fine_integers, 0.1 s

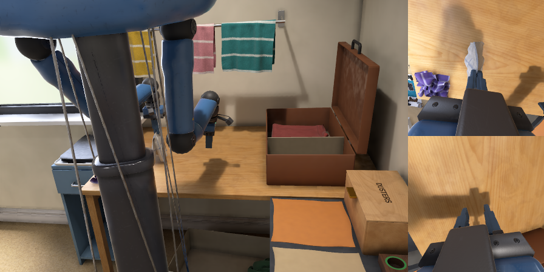R 357 -328 882, 26 4 -96, 94 -25 24, 37. L 505 -103 913, 4 -1 -100, -31 -95 0, 3. Base. Camera -1080 -116 1516, 92 -12 -38, -16 -98 -8
35708,-32818,88212,23660,18332,3501,3672,50526,-10297,91334,30938,-4969,694,271,0,0,0

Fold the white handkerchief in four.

35705,-32816,88212,23659,18332,3503,3672,50530,-10303,91336,30938,-4974,694,255,0,6,1
